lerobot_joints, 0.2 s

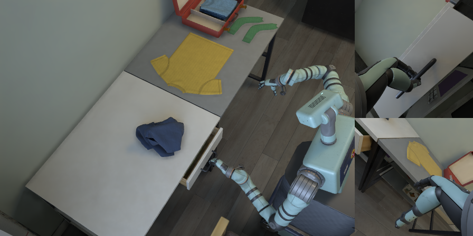R joints 44 71 -10 133 93 -113 91, 502 -271 209, 0 0 -100, 100 0 0, 81, tips 13 -10 103, 18 89 104, 3 90 105. L joints 17 22 -17 104 -45 -32 81, 598 208 29, 76 -1 -64, -64 0 -76, 0, tips 14 -36 103, 18 -43 104, 6 -40 104. Torso joints 111. Base. Camera 214 977 1955, 31 -41 -86, -85 -53 -6
{"right_j1.pos": 44.4, "right_j2.pos": 71.0, "right_j3.pos": -9.6, "right_j4.pos": 133.0, "right_j5.pos": 93.0, "right_j6.pos": -112.7, "right_j7.pos": 90.9, "right_grip.pos": 100, "right_thumb_x.pos": 12.6, "right_thumb_y.pos": -10.4, "right_thumb_z.pos": 103.3, "right_index_x.pos": 17.8, "right_index_y.pos": 89.0, "right_index_z.pos": 104.3, "right_middle_x.pos": 3.4, "right_middle_y.pos": 89.6, "right_middle_z.pos": 105.3, "left_j1.pos": 17.1, "left_j2.pos": 22.3, "left_j3.pos": -17.5, "left_j4.pos": 104.3, "left_j5.pos": -45.1, "left_j6.pos": -31.6, "left_j7.pos": 80.8, "left_grip.pos": 0, "left_thumb_x.pos": 13.7, "left_thumb_y.pos": -36.2, "left_thumb_z.pos": 102.9, "left_index_x.pos": 17.8, "left_index_y.pos": -42.8, "left_index_z.pos": 104.4, "left_middle_x.pos": 6.3, "left_middle_y.pos": -39.6, "left_middle_z.pos": 104.4, "t1.pos": 111.0, "forward.pos": 0.0, "left.pos": 0.0, "turn_left.pos": 0.0}

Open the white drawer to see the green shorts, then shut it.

{"right_j1.pos": 44.2, "right_j2.pos": 71.0, "right_j3.pos": -9.5, "right_j4.pos": 133.1, "right_j5.pos": 92.9, "right_j6.pos": -112.7, "right_j7.pos": 90.9, "right_grip.pos": 100, "right_thumb_x.pos": 12.6, "right_thumb_y.pos": -10.3, "right_thumb_z.pos": 103.3, "right_index_x.pos": 17.8, "right_index_y.pos": 89.0, "right_index_z.pos": 104.3, "right_middle_x.pos": 3.4, "right_middle_y.pos": 89.6, "right_middle_z.pos": 105.3, "left_j1.pos": 13.0, "left_j2.pos": 22.1, "left_j3.pos": -17.6, "left_j4.pos": 108.7, "left_j5.pos": -46.1, "left_j6.pos": -31.9, "left_j7.pos": 80.3, "left_grip.pos": 0, "left_thumb_x.pos": 16.7, "left_thumb_y.pos": -63.1, "left_thumb_z.pos": 87.4, "left_index_x.pos": 15.7, "left_index_y.pos": -23.0, "left_index_z.pos": 93.2, "left_middle_x.pos": 3.8, "left_middle_y.pos": -31.9, "left_middle_z.pos": 99.9, "t1.pos": 111.2, "forward.pos": -0.1, "left.pos": 0.0, "turn_left.pos": 0.0}
